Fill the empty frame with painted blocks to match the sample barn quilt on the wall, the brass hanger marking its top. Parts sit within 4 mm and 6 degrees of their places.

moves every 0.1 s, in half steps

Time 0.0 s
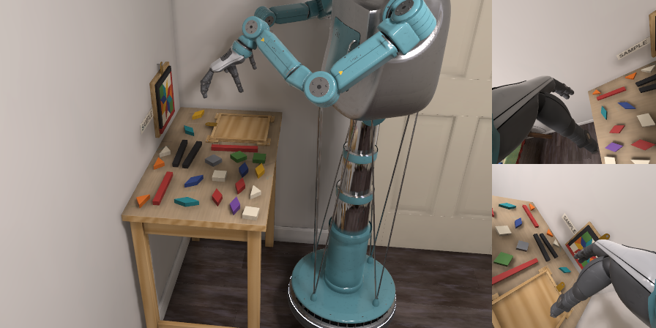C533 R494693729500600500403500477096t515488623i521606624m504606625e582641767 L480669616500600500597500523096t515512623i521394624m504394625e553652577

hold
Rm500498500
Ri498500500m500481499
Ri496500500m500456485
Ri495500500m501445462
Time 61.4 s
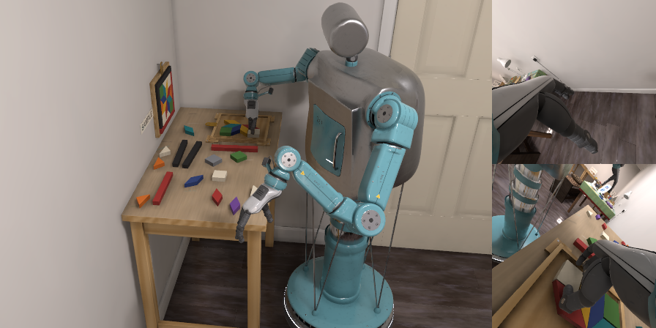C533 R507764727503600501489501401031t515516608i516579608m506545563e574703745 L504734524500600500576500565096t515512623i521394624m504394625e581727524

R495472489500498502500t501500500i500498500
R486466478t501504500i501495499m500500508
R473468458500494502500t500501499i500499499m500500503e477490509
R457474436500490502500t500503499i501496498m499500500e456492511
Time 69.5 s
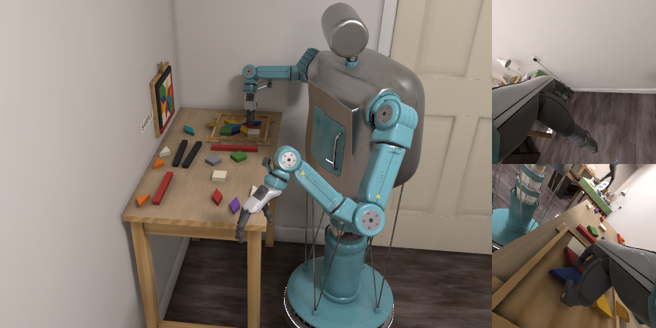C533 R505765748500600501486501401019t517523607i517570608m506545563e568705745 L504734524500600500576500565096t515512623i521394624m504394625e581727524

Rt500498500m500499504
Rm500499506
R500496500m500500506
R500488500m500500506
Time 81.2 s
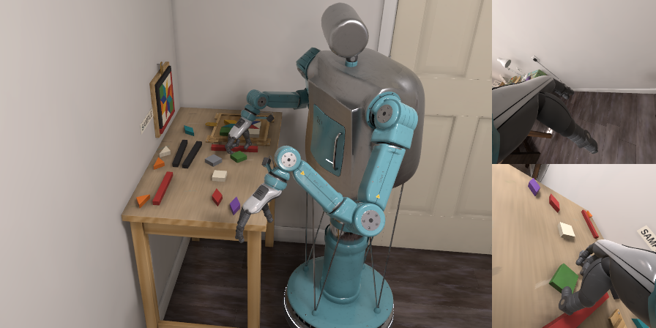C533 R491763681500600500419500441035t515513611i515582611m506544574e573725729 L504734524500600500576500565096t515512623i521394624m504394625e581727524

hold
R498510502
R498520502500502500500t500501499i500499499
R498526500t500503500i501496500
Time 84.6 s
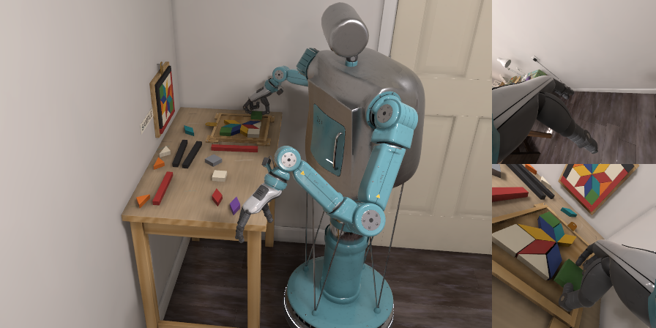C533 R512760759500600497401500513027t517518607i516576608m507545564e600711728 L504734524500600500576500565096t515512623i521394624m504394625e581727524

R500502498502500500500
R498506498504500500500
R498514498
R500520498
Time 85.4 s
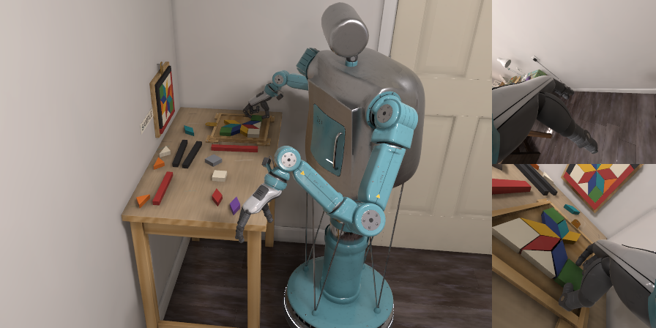C533 R511765758499600498401500513027t517518607i516576608m507545564e600713726 L504734524500600500576500565096t515512623i521394624m504394625e581727524

Rt500503499i501497499
R500504498t500499500i500501500m500500501
Rt500499500i500502500m500500501
Rt499498501i499502500
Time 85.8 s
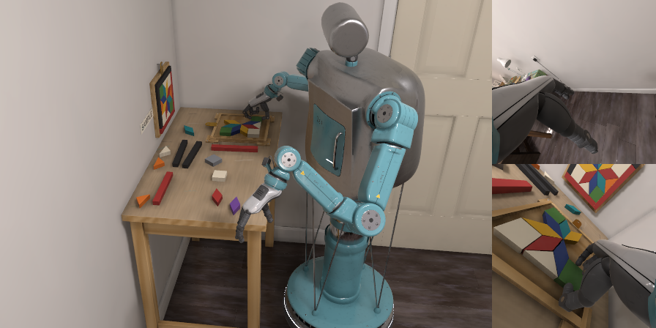C533 R511766757499600498401500513029t516517607i516577608m507545564e600714725 L504734524500600500576500565096t515512623i521394624m504394625e581727524

Rt500498501m500500502
Rt500499500m500499505
R500498500m500500506
R500490500m500500506
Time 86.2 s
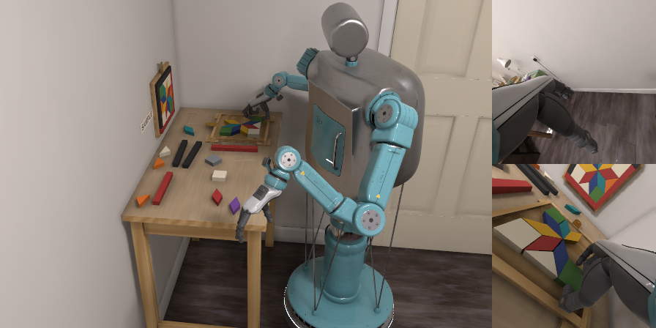C533 R511766757499600498401500513030t516516608i516578608m507544569e600714725 L504734524500600500576500565096t515512623i521394624m504394625e581727524

R498482498t500501499i500498500m500500506
R493470491t500504499i501495500
R484464478
R469466456500498498500t501505500i501495500
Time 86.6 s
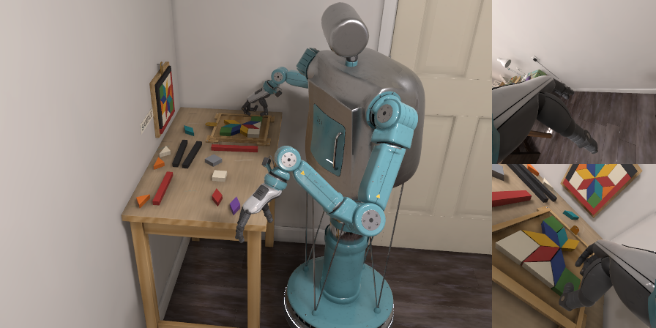C533 R509759754500600499401500513025t516519607i517574608m507544574e600712727 L504734524500600500576500565096t515512623i521394624m504394625e581727524

R456472432t500504500i500496500
R438484408e462534499
R426492391502500500500
R421496384t500501500
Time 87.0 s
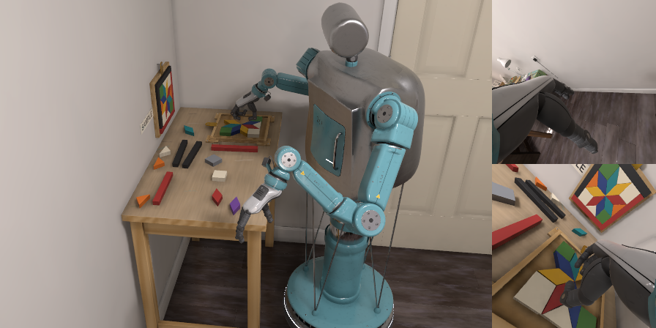C533 R495756733500600500401500513020t516522607i517571608m507544574e592718727 L504734524500600500576500565096t515512623i521394624m504394625e581727524

R419498384
R419500382t500498499i500498499
R421500382t501501499i501495499m500500498
R421498382t501501500i500499500m499500500
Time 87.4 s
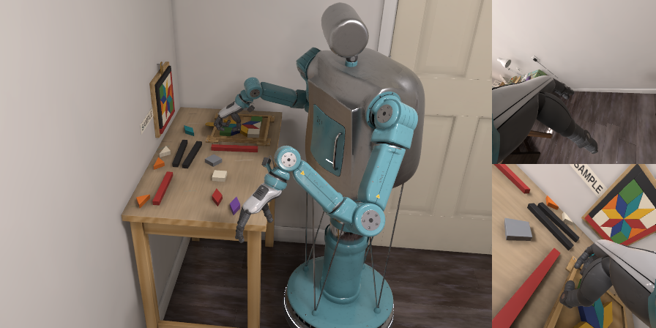C533 R478756708501600500401501513018t517523606i517568607m507544573e572728726 L504734524500600500576500565096t515512623i521394624m504394625e581727524

R421498382i500501500
R421500382498500500500m500500501
R421500382
R421498382i500501500
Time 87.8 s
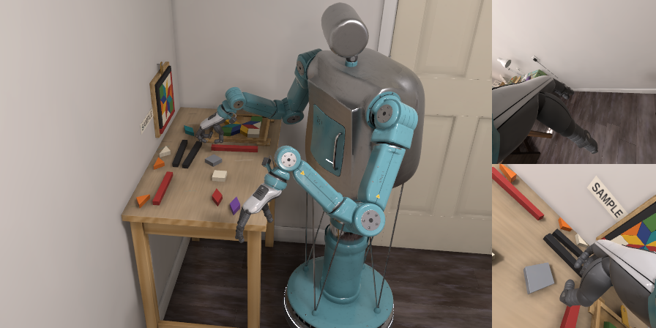C533 R461756683501600500401501513018t517524607i517570607m506544574e546735716 L504734524500600500576500565096t515512623i521394624m504394625e581727524

R421498382
R421498382
R421500382
R422504380
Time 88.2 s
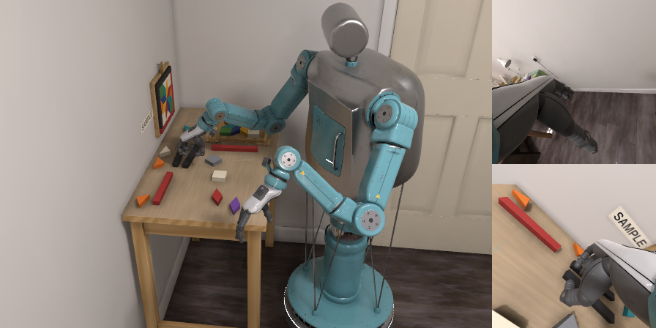C533 R444756657501600500401501513018t517524607i517570607m506544574e525735697 L504734524500600500576500565096t515512623i521394624m504394625e581727524

R422508380
R423514384
R429520389
R442524409e454456430
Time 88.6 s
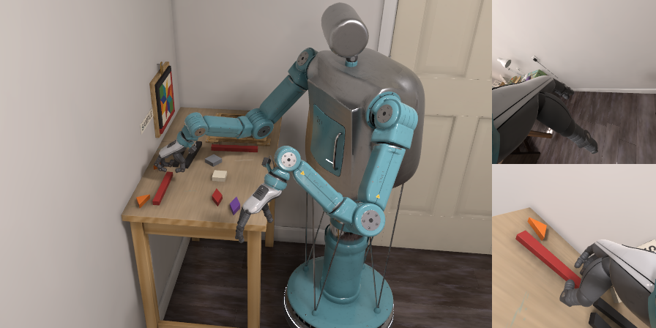C533 R428759633501600500401501513018t517524607i517570607m506544574e511728674 L504734524500600500576500565096t515512623i521394624m504394625e581727524

R458524433e460458461
R474522463e474472483
R488522480498500502500e487488494
R495514491
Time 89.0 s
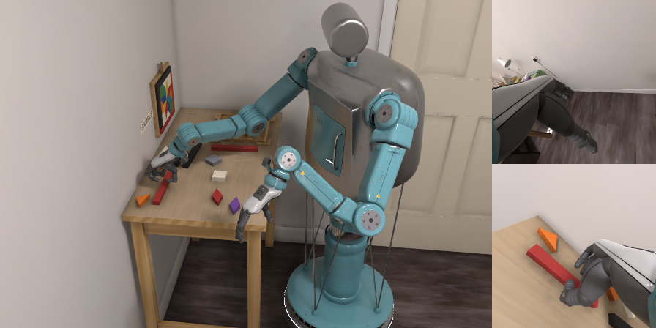C533 R423763626501600500401500513018t517524607i517570607m506544574e504721668 L504734524500600500576500565096t515512623i521394624m504394625e581727524

hold
hold
hold
R498514504
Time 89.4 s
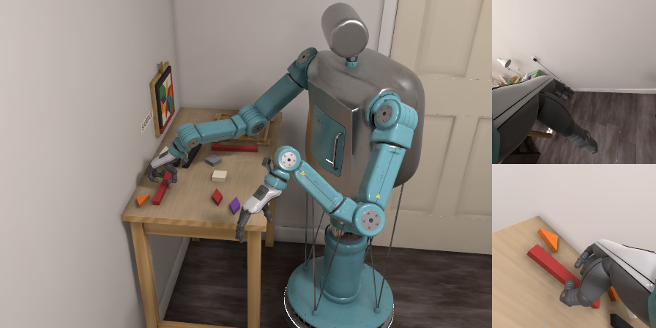C533 R423764625500600499401500513018t517524607i517570607m506544574e504721668 L504734524500600500576500565096t515512623i521394624m504394625e581727524

R495524505t500502500i500498500
R498524504t500503499i500497499m500500499
R500518502t500502500i500498500m500499500
R500514500t500507500i500494500
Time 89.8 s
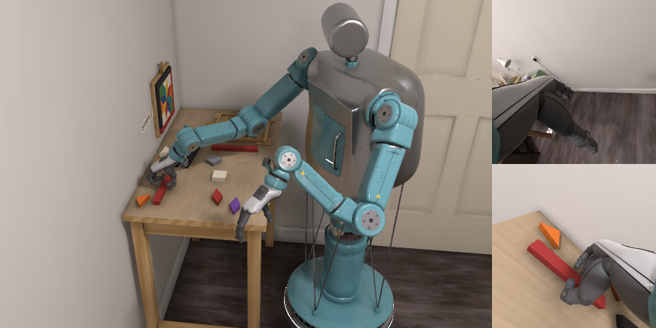C533 R422768626500600499401500513014t517526606i517568607m506543574e505722668 L504734524500600500576500565096t515512623i521394624m504394625e581727524

R500508500t500509501i501493501m500500501
Rt500502499i500497499m500500499
R500502500t500505497i501494497m500500497
Rt501509494i502490494
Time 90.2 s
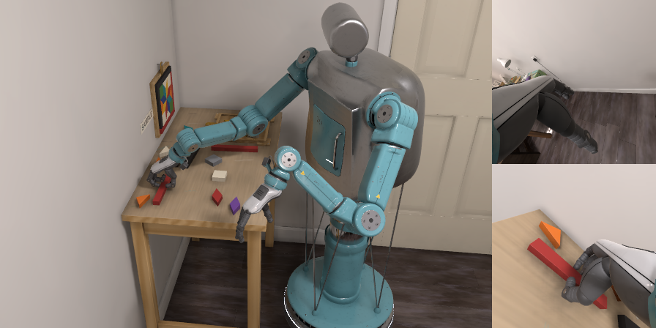C533 R422769626500600499401500513009t517530606i518564607m506543572e505722668 L504734524500600500576500565096t515512623i521394624m504394625e581727524

Rt501509496i502491496m500500497
R502498500t501511495i502489495m500500497
R502490500m500500497
R500480500t501512495m500500497
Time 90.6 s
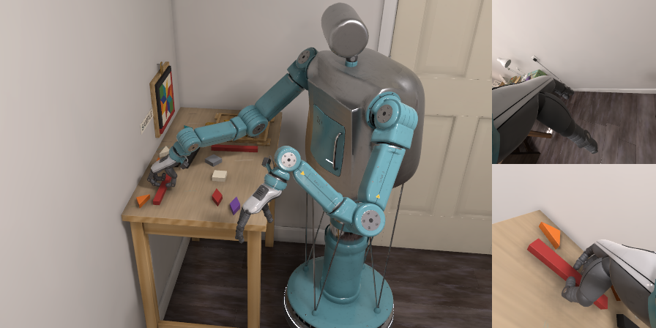C533 R422768626500600499401500513009t518530606i518564607m506543569e505722668 L504734524500600500576500565096t515512623i521394624m504394625e581727524

R498472500m500500497
R500466502
R507464513m500500497
R515466526
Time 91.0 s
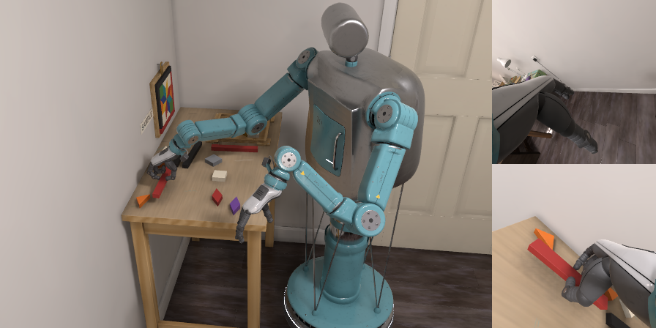C533 R423761628500600499401500513009t518530607i518564607m506543565e504722670 L504734524500600500576500565096t515512623i521394624m504394625e581727524

R526472549498500500500
R539478575m500501498
R556488601496500500500
R570496621
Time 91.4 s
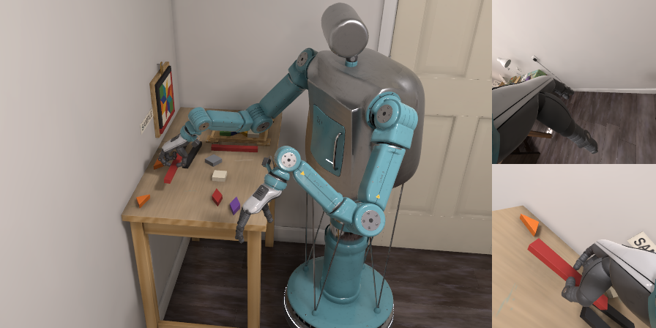C533 R433757646499600497401500513009t518530607i518564607m506544563e511728685 L504734524500600500576500565096t515512623i521394624m504394625e581727524

R577500628e570520625
R580500626e576506624
R582500625e585494619
R584502621
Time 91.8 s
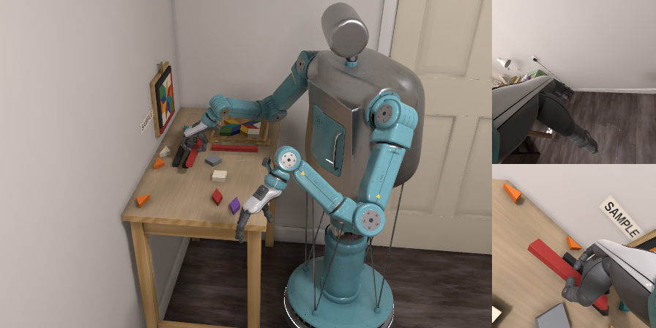C533 R450756673499600497401500513009t518530607i518564607m506544563e528730712 L504734524500600500576500565096t515512623i521394624m504394625e581727524

R589502617
R593502616
R595500612
R600500609
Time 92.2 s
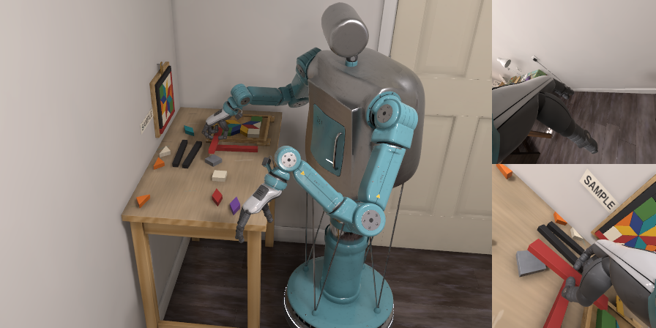C533 R471756697499600497401500513009t518530607i518564607m506544563e553724732 L504734524500600500576500565096t515512623i521394624m504394625e581727524

R604502605
R609502604
R611502600
R611504598e642450471
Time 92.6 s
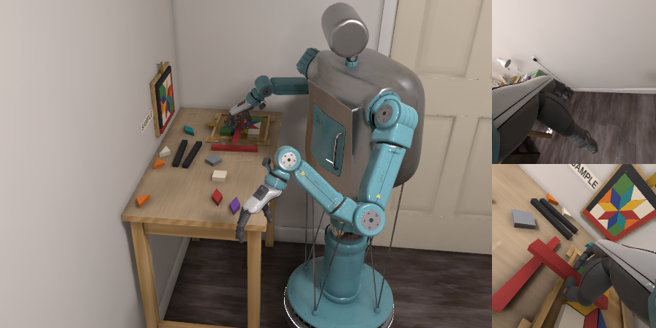C533 R494757719500600497401500513009t518530607i518564607m506544563e585713735 L504734524500600500576500565096t515512623i521394624m504394625e581727524

R612506594e628476437
R608510587e608492420
R588512569e574486440
R565510550e548474469
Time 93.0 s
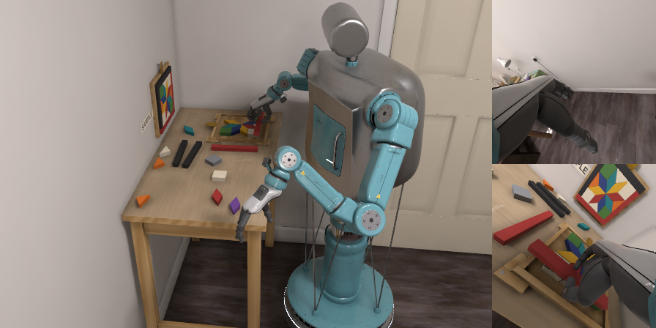C533 R515759735499600497401500513009t518530607i518564607m506544563e608708722 L504734524500600500576500565096t515512623i521394624m504394625e581727524

R541510531e528478487
R522510517
hold
hold
hold
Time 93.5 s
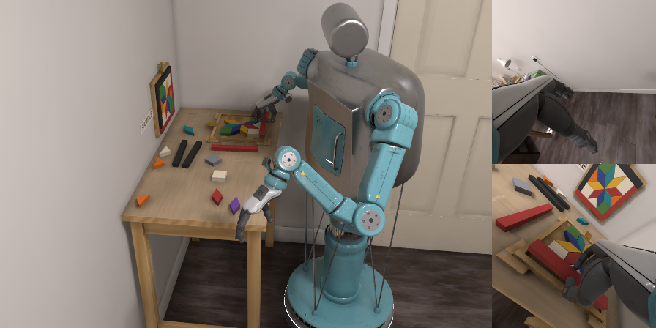C533 R519760739500600497401500513009t518530607i518564607m506544563e612705720 L504734524500600500576500565096t515512623i521394624m504394625e581727524

R500504498499498494500
R498506496497496492500
R498506498
R500506500498498498500
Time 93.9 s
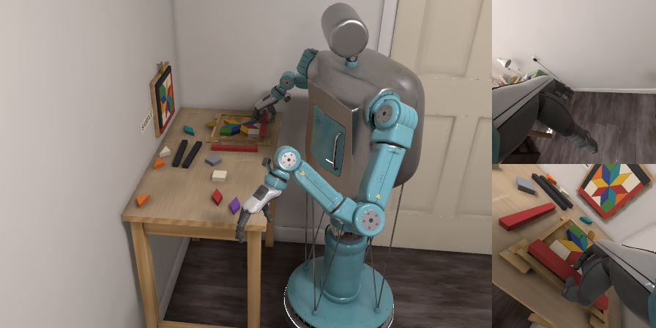C533 R519761738504600496401504511009t518530607i518564607m506544563e611705722 L504734524500600500576500565096t515512623i521394624m504394625e581727524

R500508500
R498510500
R496510500
R494506501
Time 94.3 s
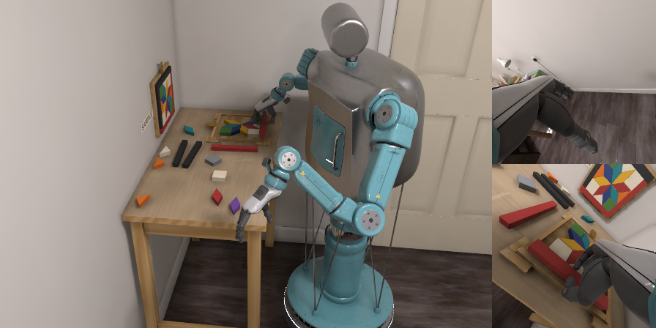C533 R519763738504600495401505511009t518530607i518564607m506544563e610706722 L504734524500600500576500565096t515512623i521394624m504394625e581727524

R494504501
hold
R500506500
R500508500t500509495i501492497m500501500
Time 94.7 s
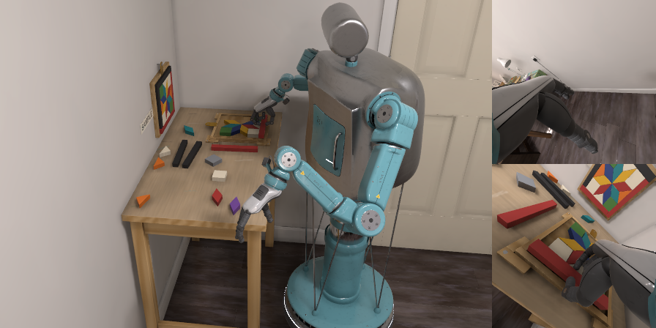C533 R518764738504600495401505511009t518530607i518564607m506544563e609706723 L504734524500600500576500565096t515512623i521394624m504394625e581727524

R500508500t500503498i500497499m500501500
Rt500499500i500501500m500499500
R500502500t500498500m500499500
Rt500497501i500502500
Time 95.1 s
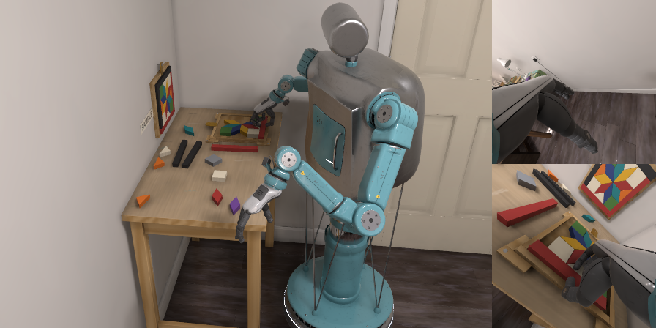C533 R518765738504600495401505511010t518529607i518564607m506544563e609707722 L504734524500600500576500565096t515512623i521394624m504394625e581727524

Rt500498500m500500503
Ri500502500m500500506
R500498500m500501507
R500492500m500500506
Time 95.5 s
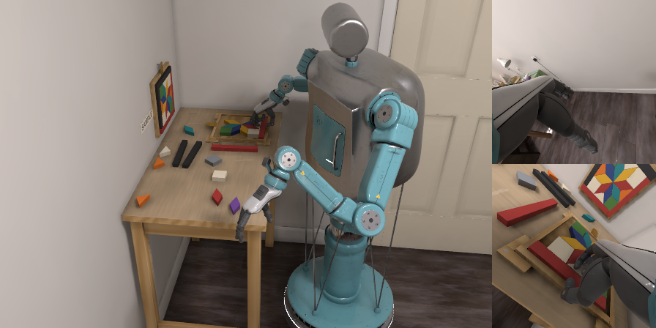C533 R518765738504600495401505511013t518527607i518566607m506544568e609707722 L504734524500600500576500565096t515512623i521394624m504394625e581727524

R498482500t499498500i499503500m500500505
R488472501502500502500t499492501i499508500m500499504
R474468499504498502500t499491501i499508500e483514506
R448470500504494502500t499494500e458536513
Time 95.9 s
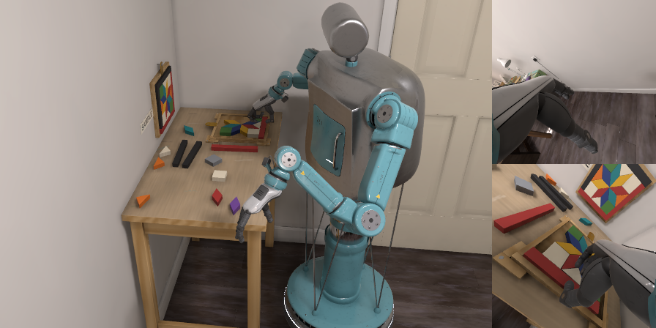C533 R515760738503600497401503510023t517520607i517573607m506543574e608707724 L504734524500600500576500565096t515512623i521394624m504394625e581727524

R419476500503490504500e431536534
R389486501503488504500
R369494499504486502500
R359498497502484502500
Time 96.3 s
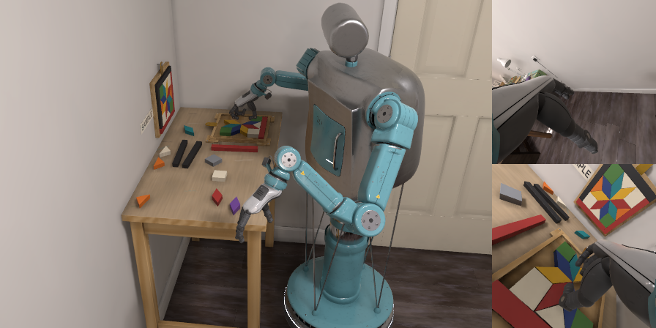C533 R493756738501600499400501502026t516518607i516575607m506543574e588713734 L504734524500600500576500565096t515512623i521394624m504394625e581727524

R357500499502484502500
R357504499502484502500
R359508499500484502500
R361516500500484502500
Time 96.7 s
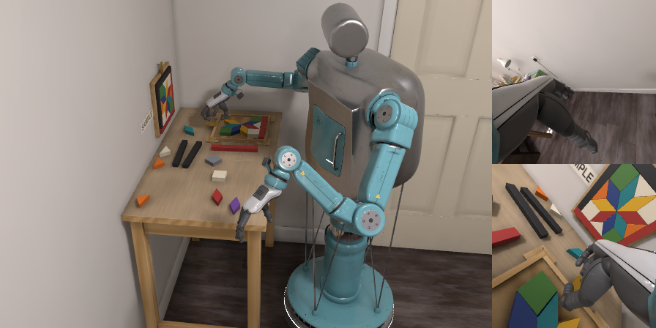C533 R462757738501600499401501489026t516518607i516575607m506543574e557712742 L504734524500600500576500565096t515512623i521394624m504394625e581727524

R367522500500486502500
R393522501502488502500
R423520501502492502500
R454522499500496502500
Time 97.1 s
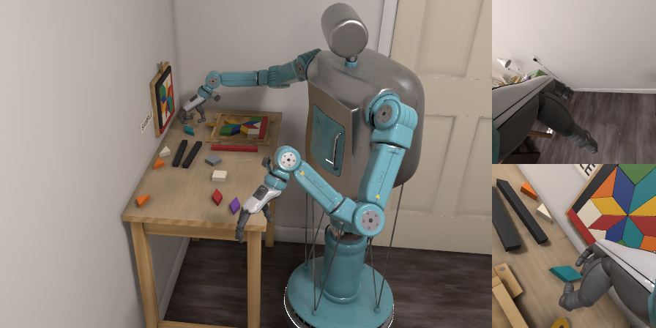C533 R439761738501600500402501481026t516518607i516575607m506543574e533707739 L504734524500600500576500565096t515512623i521394624m504394625e581727524

R476520497500496502500
R490514497
hold
hold
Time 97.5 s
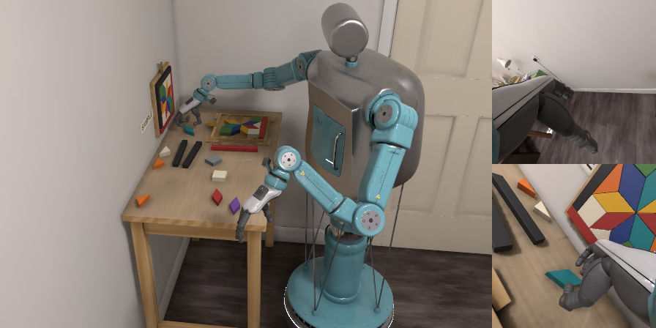C533 R436764738500600500402500479026t516518607i516575607m506543574e529708736 L504734524500600500576500565096t515512623i521394624m504394625e581727524

hold
R502510500
R502518500500502500500t500501499
R502520500t500503499i500497499
